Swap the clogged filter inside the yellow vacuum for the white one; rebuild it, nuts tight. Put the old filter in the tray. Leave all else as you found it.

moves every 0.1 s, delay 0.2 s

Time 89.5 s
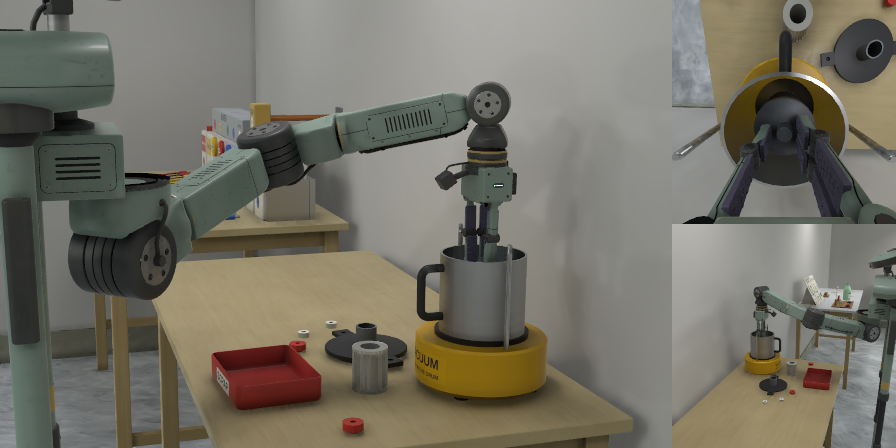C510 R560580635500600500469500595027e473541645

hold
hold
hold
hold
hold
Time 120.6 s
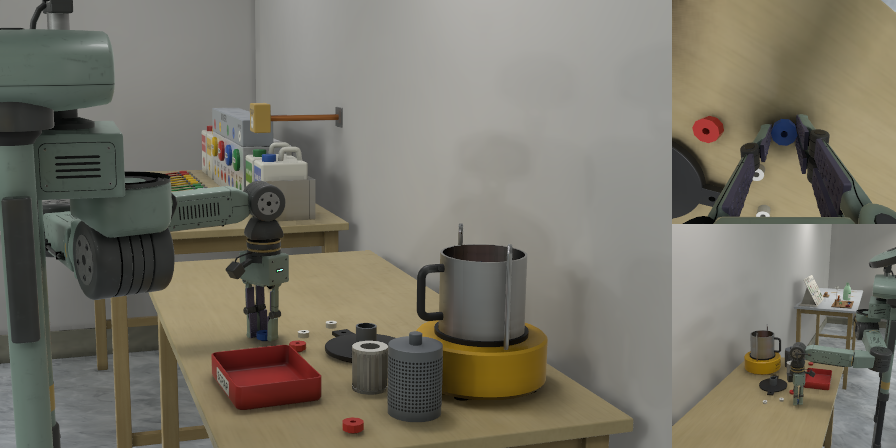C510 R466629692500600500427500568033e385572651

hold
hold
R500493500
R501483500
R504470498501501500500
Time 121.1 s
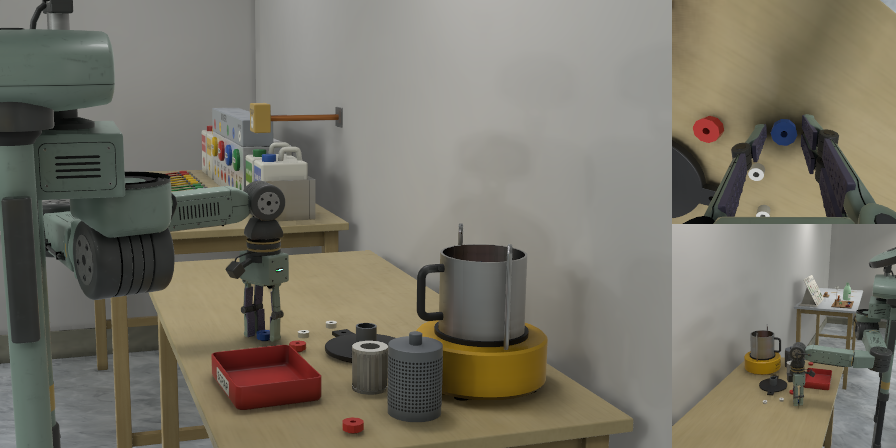C510 R466628692500600499427501568044e385572651

R510461494501504500495
R522459487500505500500
R533462480499506500500
R540468476499506501500
R543471474500506500500e533478511
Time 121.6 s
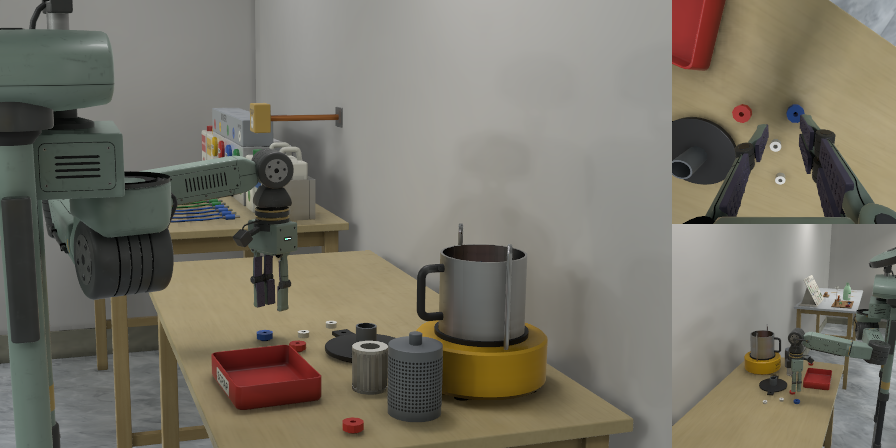C510 R472611688500600500430500572040e388564652

R543472474500506500500e534470508
R544472473500506500500e534471506
R544472473500506500500
R543473474500506499500
R543472474500506499500
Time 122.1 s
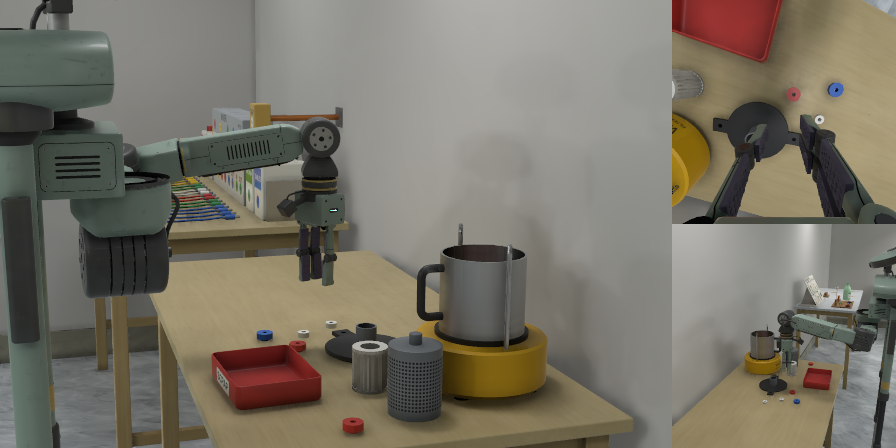C510 R494596675499600500439499579039e405551657

R544472474500506500500
R544472474500506500500
R544473474499507500500
R544472473500507499500
R543473474500506499500
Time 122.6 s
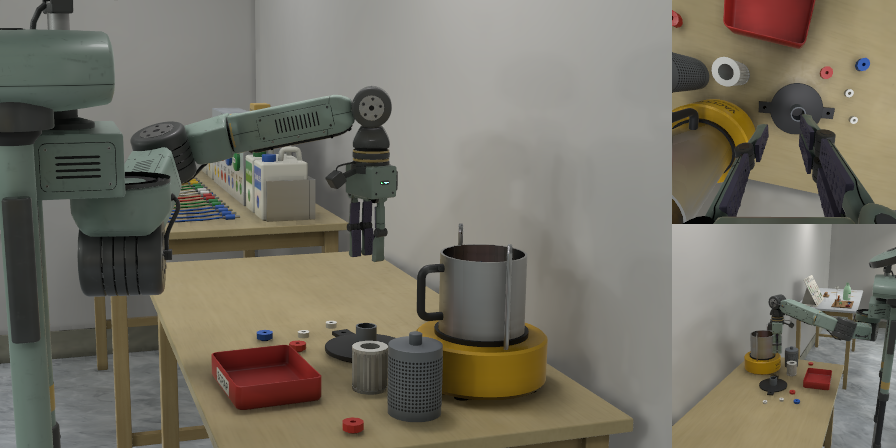C510 R517582661500600500448500585039e426542658

R543472474500506500500
R543472474500506500500
R544472473500506499500
R542475474500506499500
R542481474500506500500
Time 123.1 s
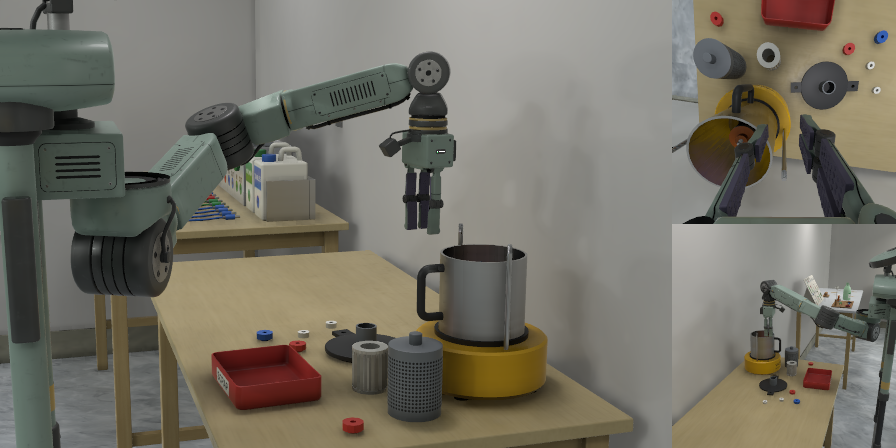C510 R539567648499600500458500591039e451534652

R540492476501505500500
R532510481501504499500
R521525488500504499500
R510528495500504499500
R504523498
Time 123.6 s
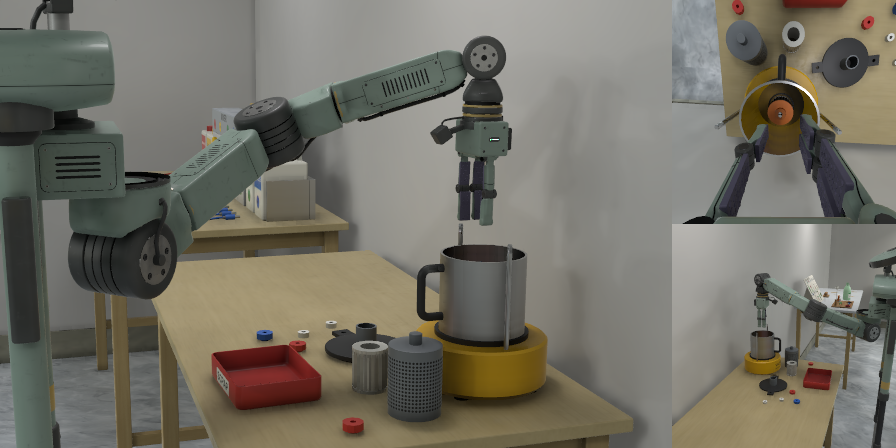C510 R558564636500600500466500594039e473531641

R501512499
hold
hold
R499505500
R499513500
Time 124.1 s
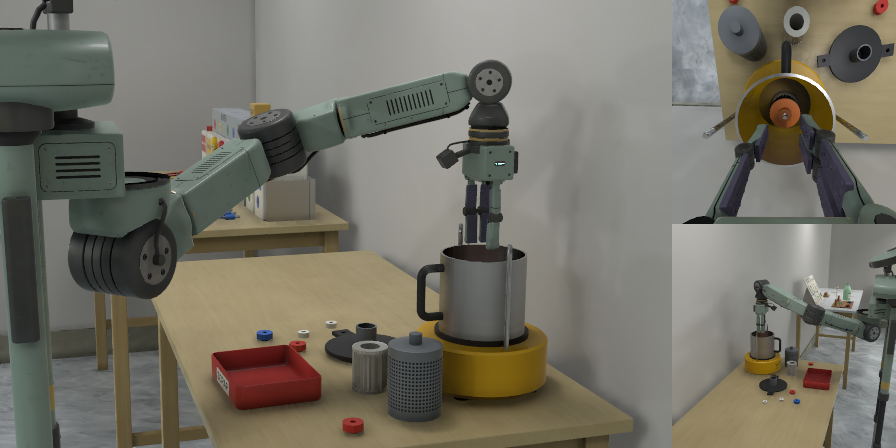C510 R560571635500600500469500595039e474536643

R500524501
R500531501
R500531500
R500524500
R500517500
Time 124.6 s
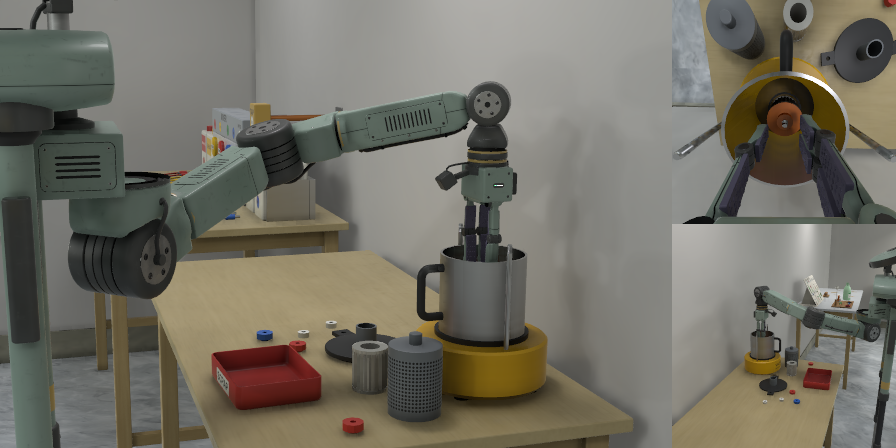C510 R560582635500600500469500595039e472540645

R500512500
R500506500
R500502500
hold
R500500500500500500476
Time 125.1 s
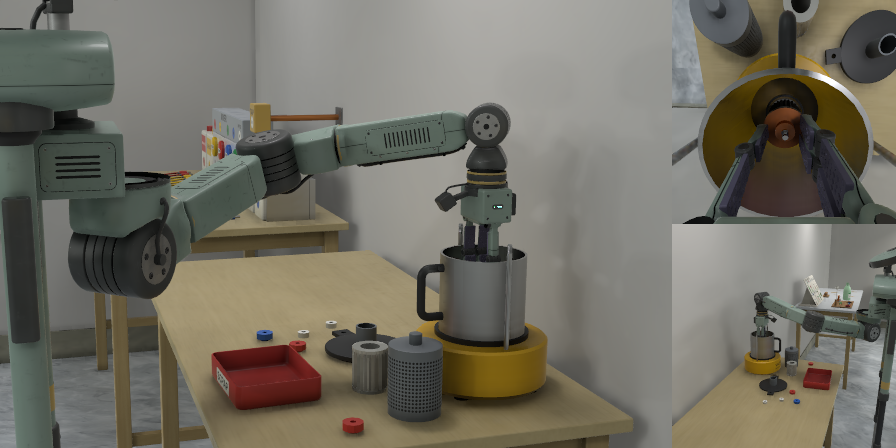C510 R560589635500600500469500595040e472544647

hold
hold
hold
hold
hold
hold
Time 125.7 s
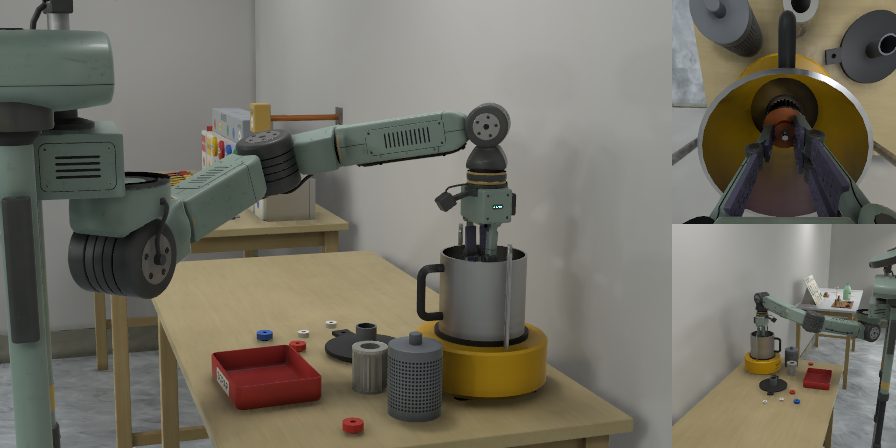C510 R560589635500600500469500595023e472544647

hold
R500500500500500500504
hold
hold
hold
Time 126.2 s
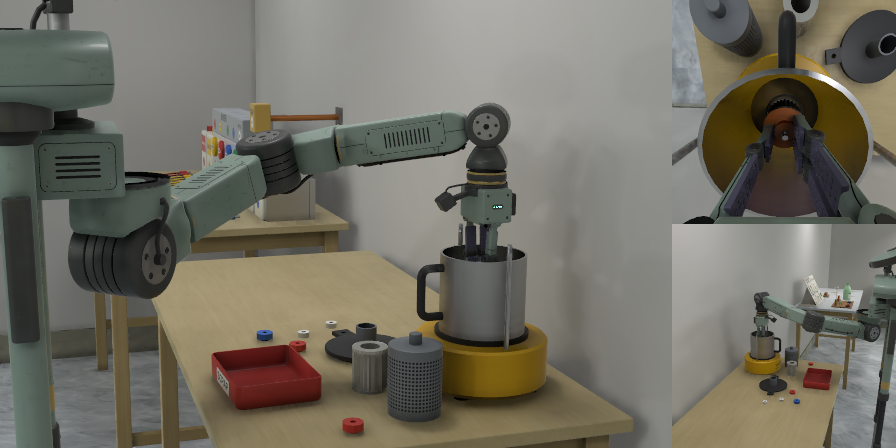C510 R560589635500600500469500595022e472544647

hold
R500492500
R500483500
R500471500
R500463500
R499455500
R497454501500499501500
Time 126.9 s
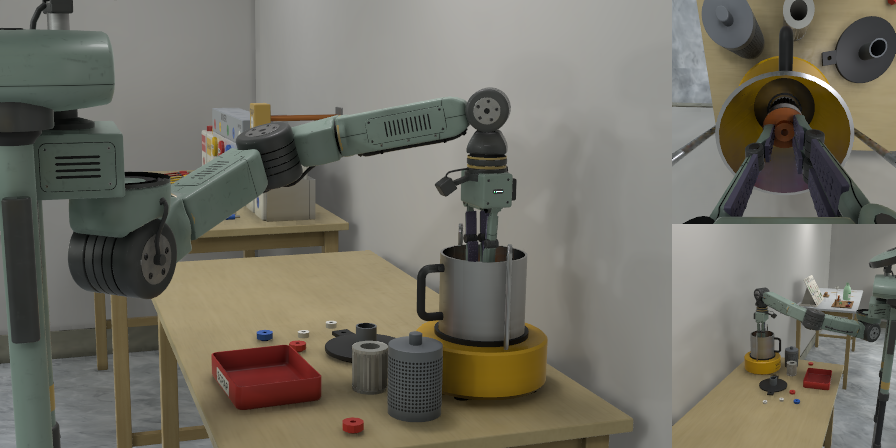C510 R560580635500600500469500595022e472541646

R490459503500498500500
R481466506500498500500
R467484512500497500500
R457503516500497501500
R452519518500496501500
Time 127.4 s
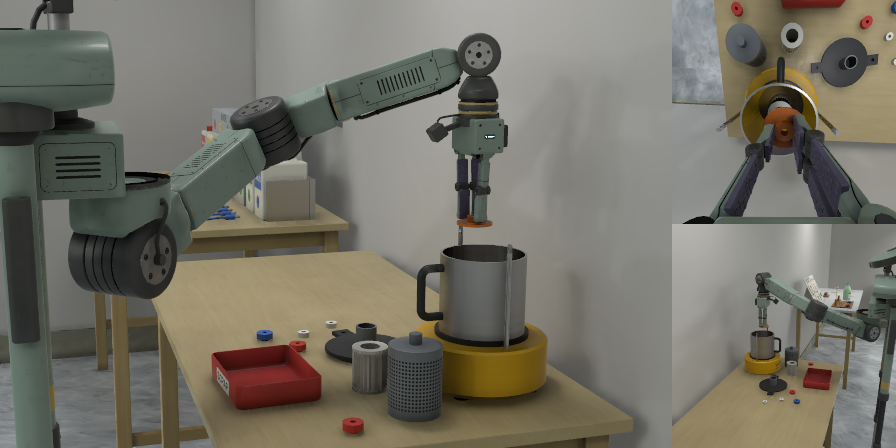C510 R552560637500600500466500594022e468530644

R451525517499496501500e447509523
R450528517499496501500e446511520
R450528517499497500500e447515517
R451529518499497500500
R452528517499496501500
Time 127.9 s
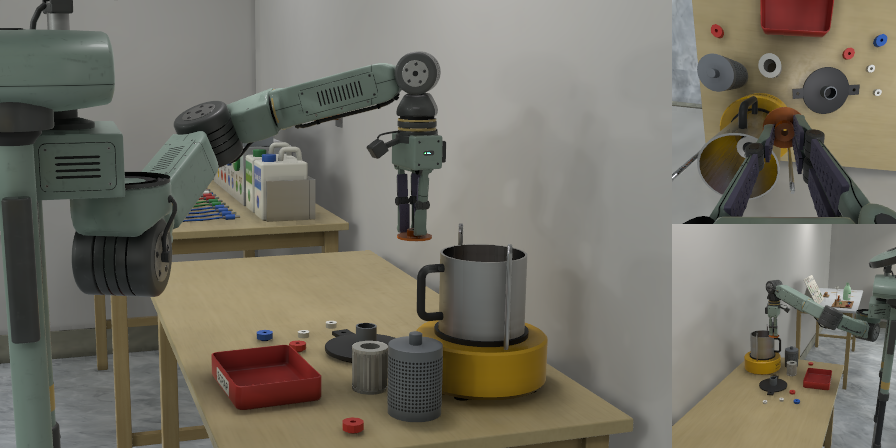C510 R530570645500600500461500592022e446534653

R451528517500496501500
R451527517500496501500
R451527517500497500500
R450528518500497501500
R452527517500497501500
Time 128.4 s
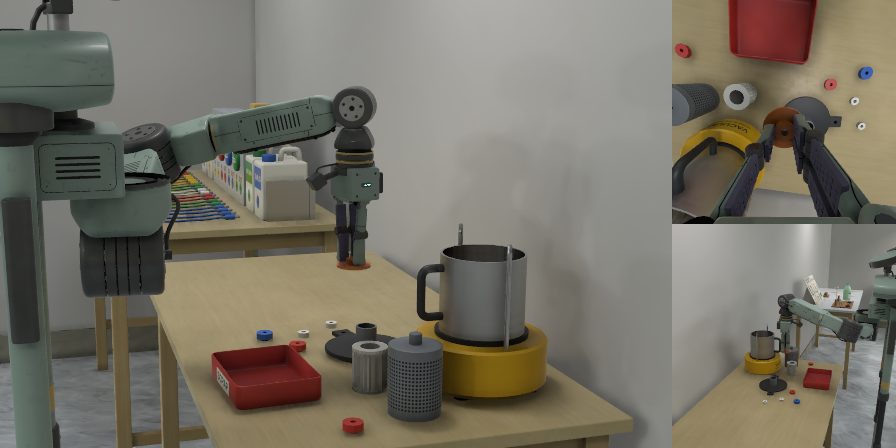C510 R502586655500600500454500589022e414546658

R451528517500496501500
R452528516500496500500
R453528516500496500500
R455533516500496501500
R460539514499497501500
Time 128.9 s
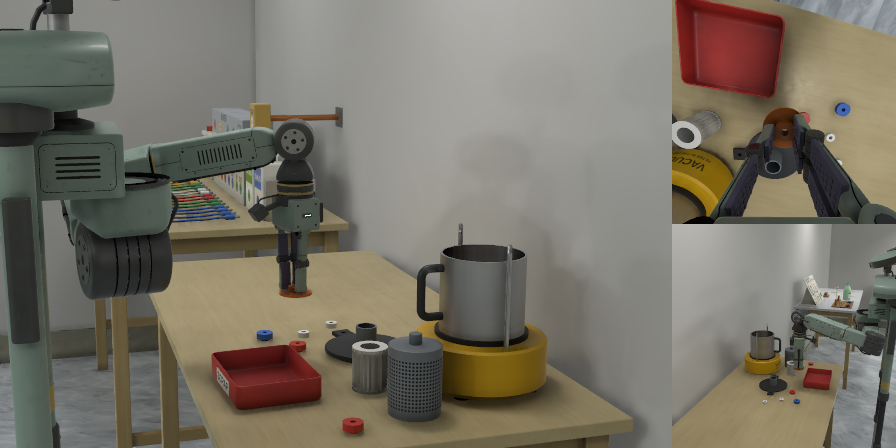C510 R480599663501600500449500586022e394554654

R471545510500497500500
R479548507500497500500
R489540504500497500500
R496529502
R499518500501499501500
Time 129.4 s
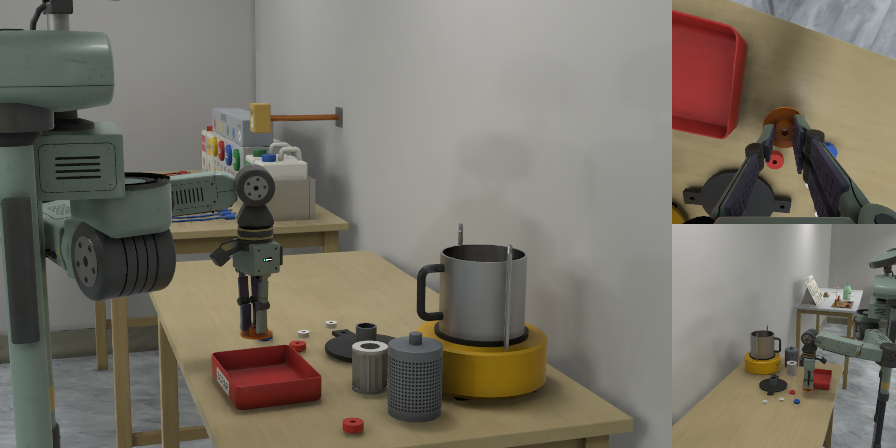C510 R463620669500600499444501583022e377567646

R500512500
R500506500
R500502500500500500516
hold
hold
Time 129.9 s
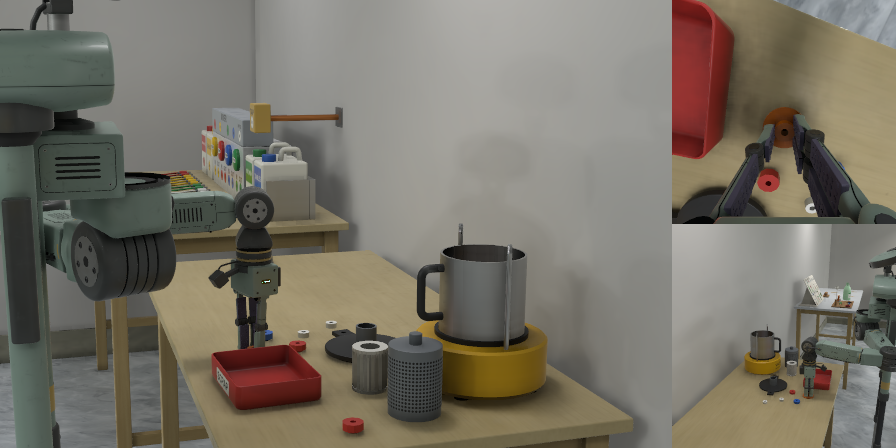C510 R463628669500600500443500582023e376571645

hold
hold
hold
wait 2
R500492500
R500483500500500500531
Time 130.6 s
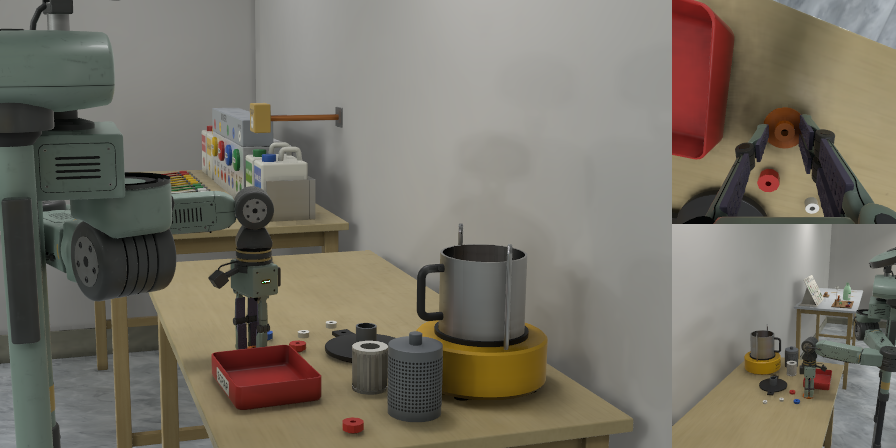C510 R463628669500600500443500582039e376571645

R500467500500501499500
R501455500500503499500
R503447498500503500500
R508444496500504501500
R514445491499504500500
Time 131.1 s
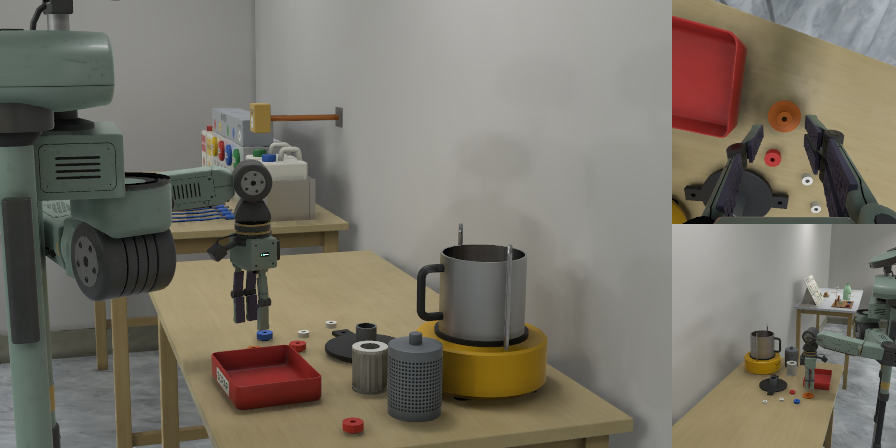C510 R463610668500600500445500584061e377562645

R520448487499504500500e519456504
R528455482500503500500e524454504
R535460478500503500500e531461507
R541470474499503500500
R544476472499503500500
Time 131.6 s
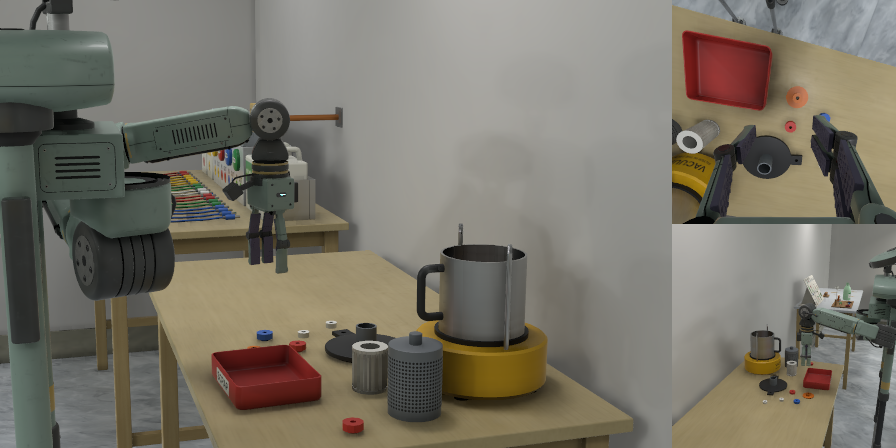C510 R473587662500600501450499587070e384546647

R547482470500504500500
R549485471500504500500
R550488474500503500500e552493510
R552488477500503499500e554493507
R553488480500504499500
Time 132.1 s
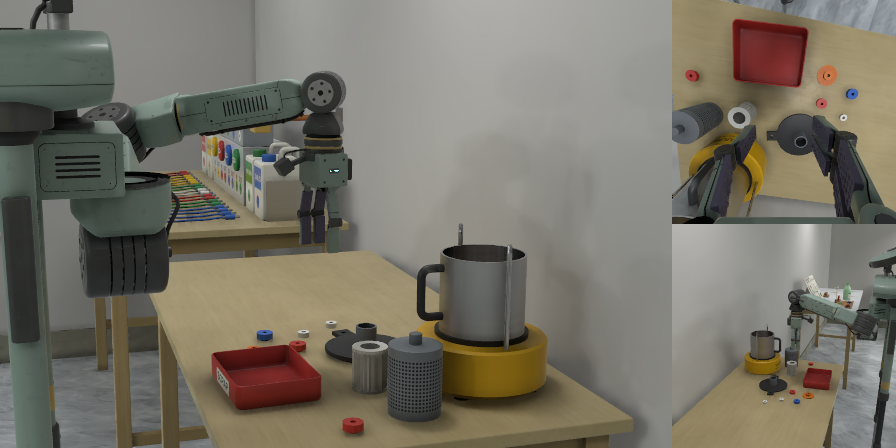C510 R496576648499600500456500590070e406535653

R553487483500504499500
R555487487500503499500
R557488490500503499500
R557488493500503499500
R557488494500504499500
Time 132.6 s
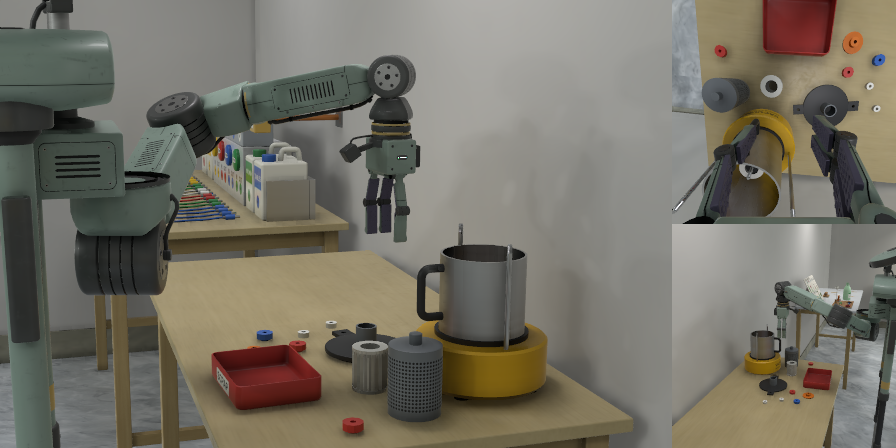C510 R524569639499600500461500592070e435530654

R555489495501504499500
R555492496501503499500
R545503497501503499500
R534514498
R519520500500502499500
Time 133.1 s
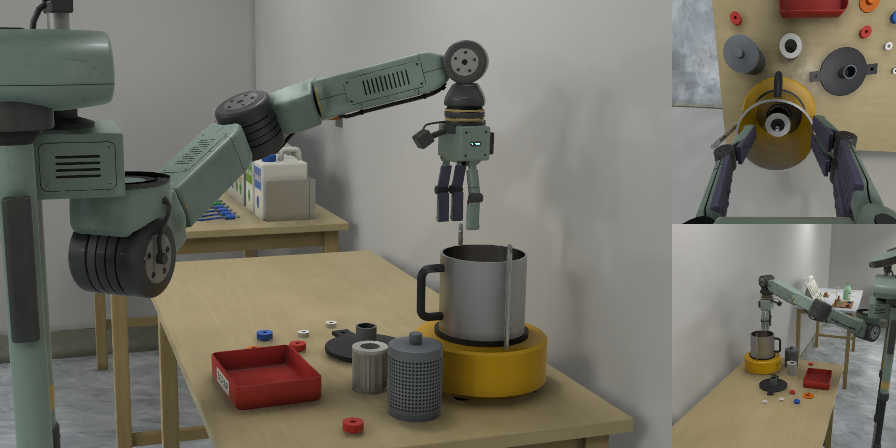C510 R555564635499600499468500595070e469529643

R508519501
R502512501
R500505501
hold
hold
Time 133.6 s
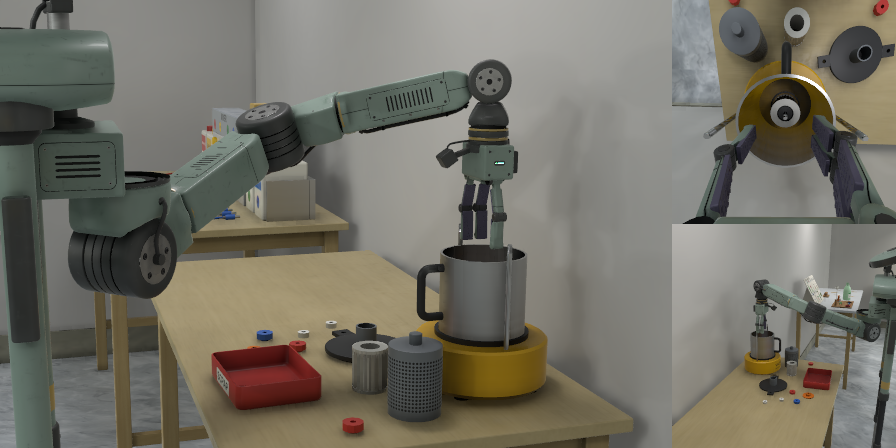C510 R560572635500600499469501595070e473533642

R500505500
R500512500
R499524501
R499534501e496513508
R500539500e496515508
R500537500e497514507
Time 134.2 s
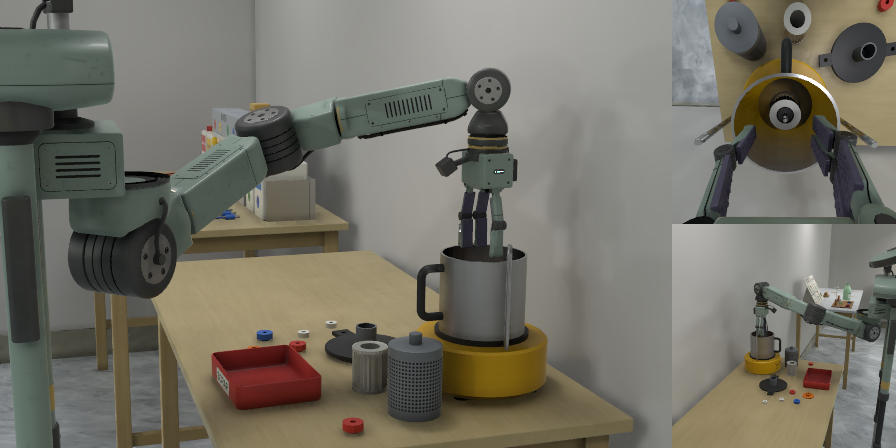C510 R560576635500600500469500595070e472535644

R500530500
R500522500
R500516500
R499511500
R500506500
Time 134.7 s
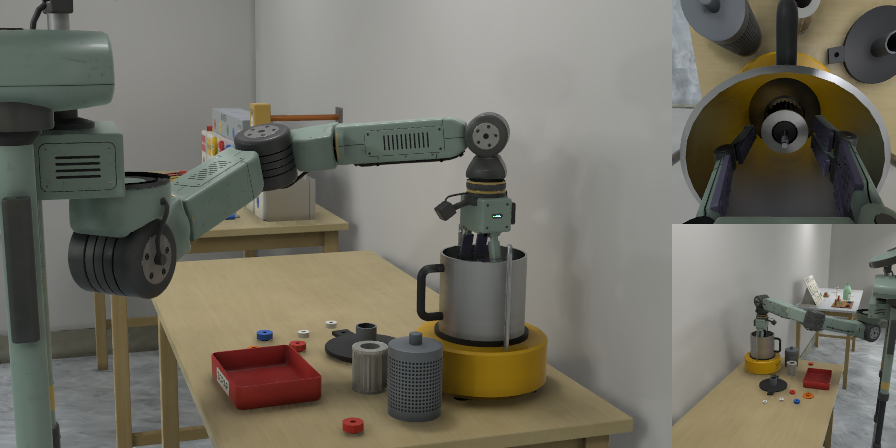C510 R560593635500600500469500595070e471542647

hold
hold
R500500500500500500460
R500500500500500500460
R500500500500500500460
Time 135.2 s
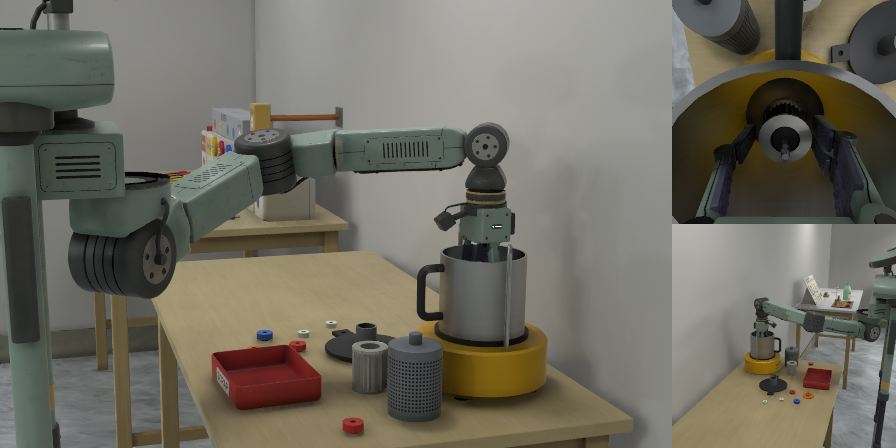C510 R560596635500600500469501595070e470544647

R500500500500500500460
R500500500500500500460
R500500500500501500490
R500500500500501500490
R500500500500500500490
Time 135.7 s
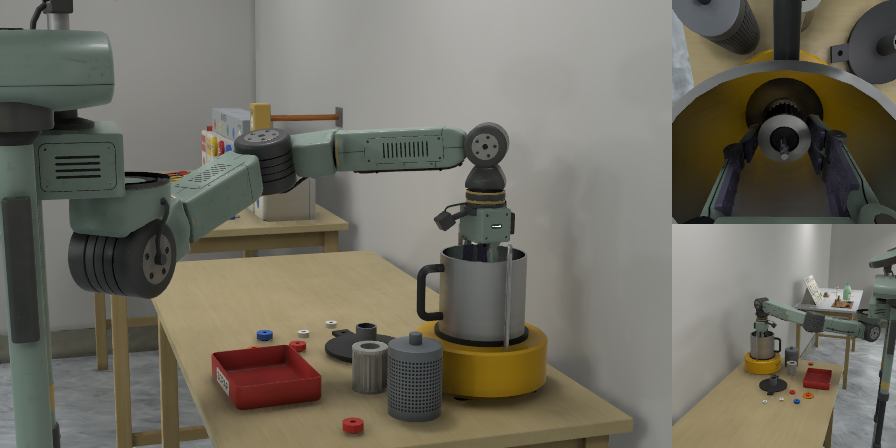C510 R560596635500600500469500595056e470544647

hold
hold
R500494500
R500487500
R500477500
R500470499
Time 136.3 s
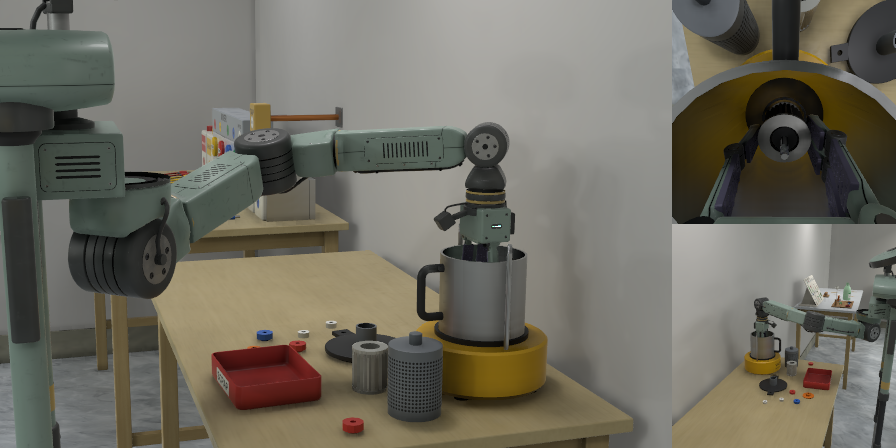C510 R560596635500600500470500595056e470544647

R500463499
R500464500
R499467500
R499468499
R500466499
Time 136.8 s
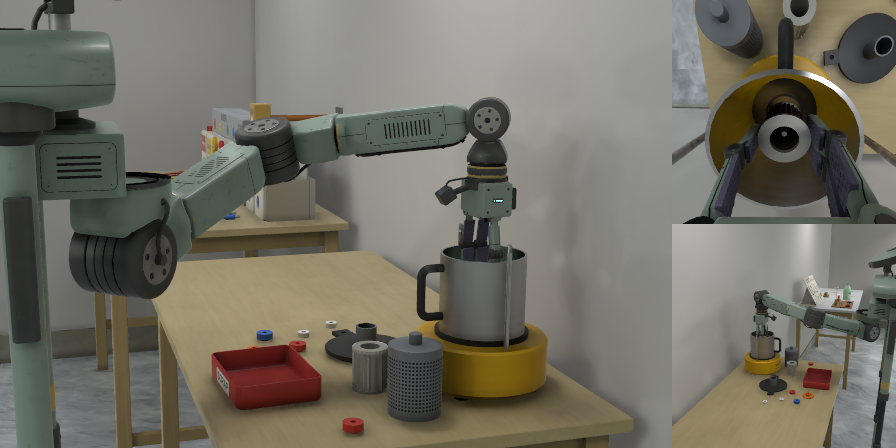C510 R560585635500600499469500595056e471538645

R500461500
R499461501
R499463501
R495458501
R489457502
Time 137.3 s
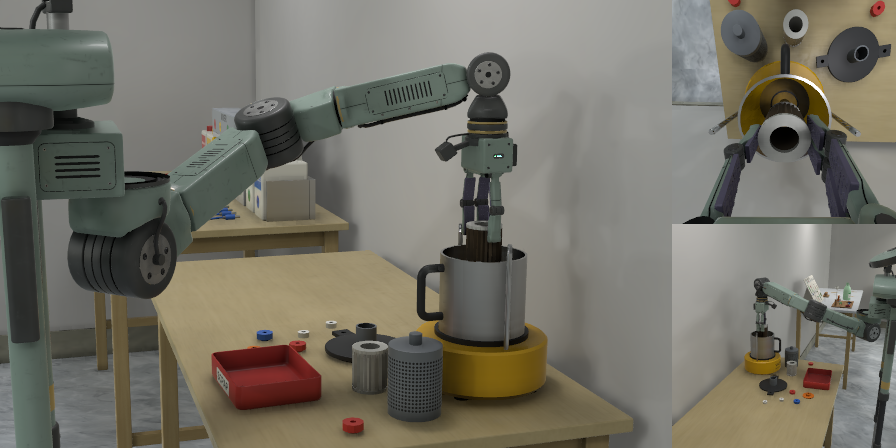C510 R560567635500600500469501595056e473531641

R477469504
R465487507
R456507510
R451520510
R449528509e445509525
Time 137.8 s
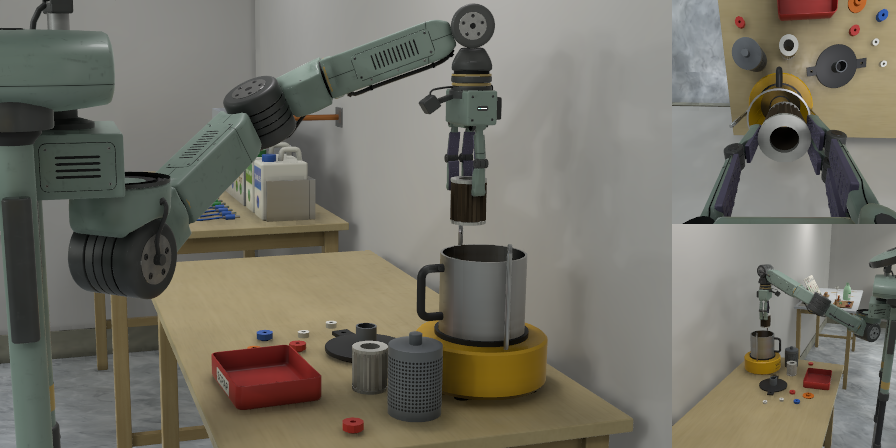C510 R549550637501600500469500595056e462523643

R448529508
R449529505
R448530502
R448530499
R448530495
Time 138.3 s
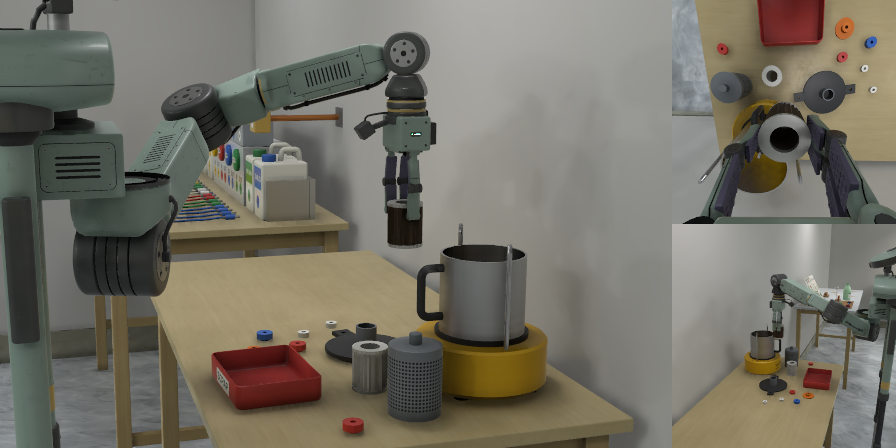C510 R523564641501600500469500595056e434529653

R450529491e450516503
R450529488e451515499
R450530485e451516496
R451529483
R452529482
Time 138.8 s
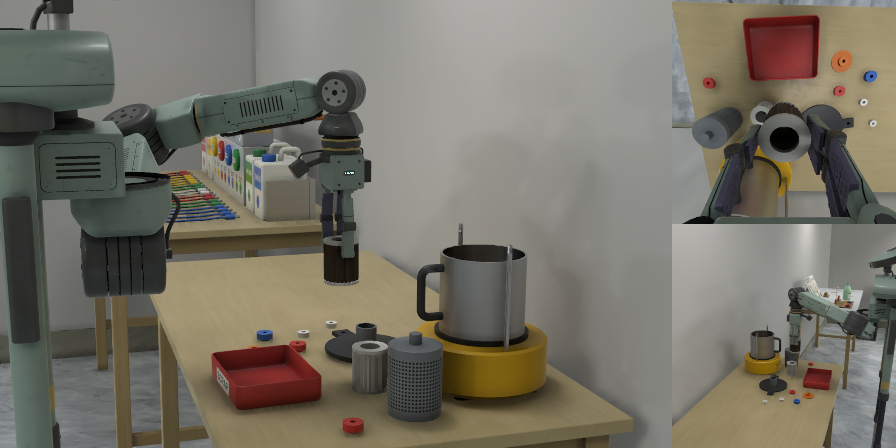C510 R499577638501600500469500595056e412536655

R454530483
R461535485
R471539488e470523491
R483535493e482517494
R493524497
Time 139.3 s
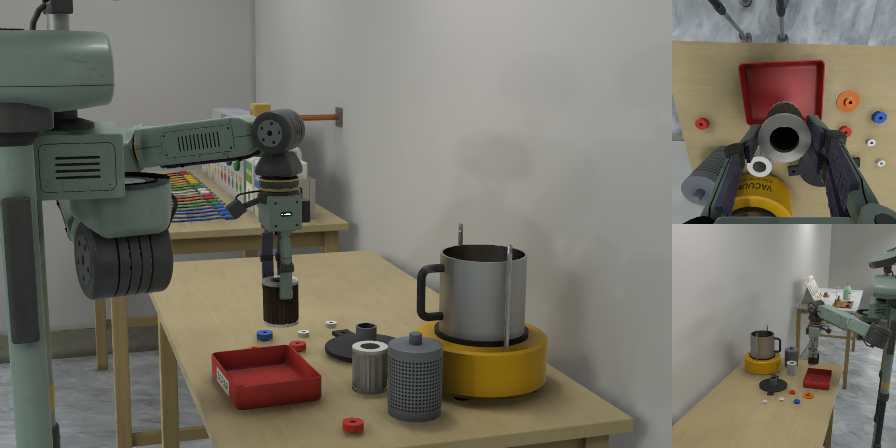C510 R476593630501600500469500595056e389547650

R498512499
hold
hold
hold
R500505500
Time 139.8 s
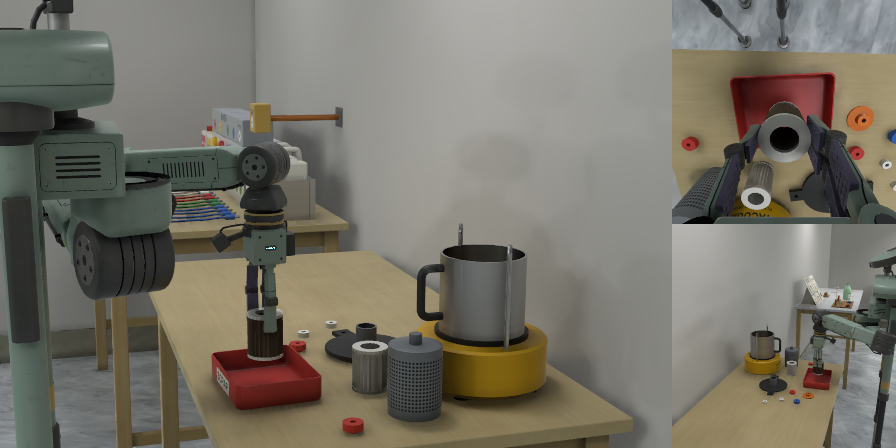C510 R471604628500600500469500595056e384553649

R500511500
R500518500
R500523500
R500522500
R500516500
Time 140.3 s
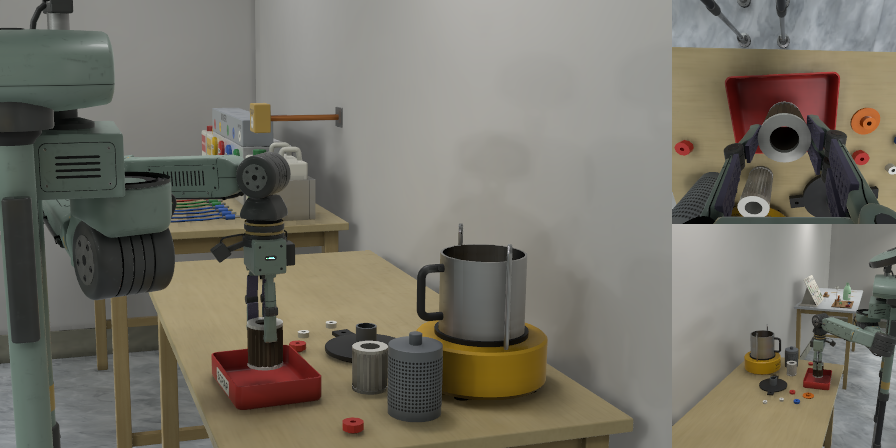C510 R471609628500600500469500595056e384555649

R500511500
R500508500
hold
R500501500500500500517
hold
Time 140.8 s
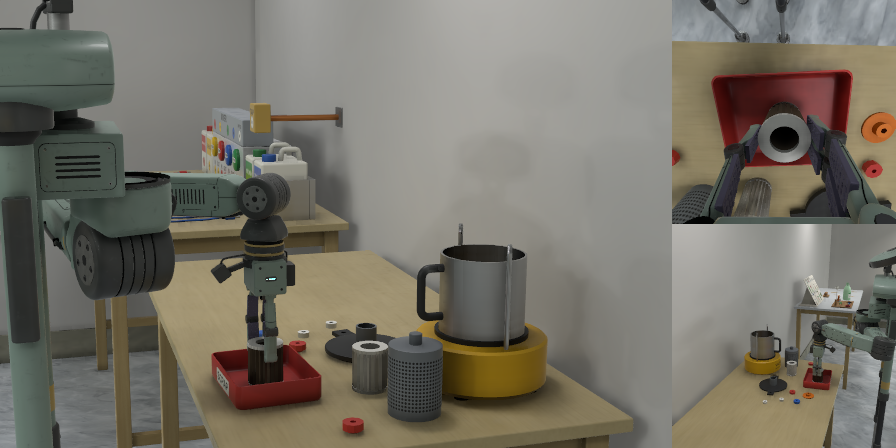C510 R471617628500600500469500595056e383559649

hold
hold
hold
hold
hold
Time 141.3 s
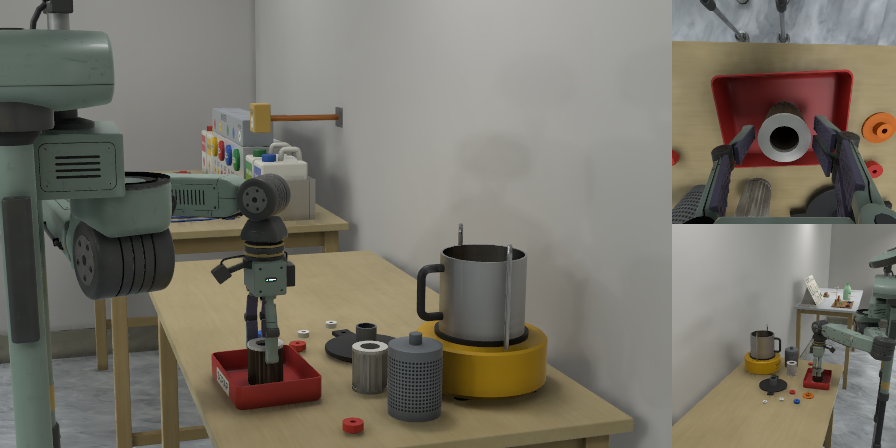C510 R471617628500600500469500595073e383559649

hold
R500493500
R500484500
R502475500
R506472500500500500497
R519476500
R533484500
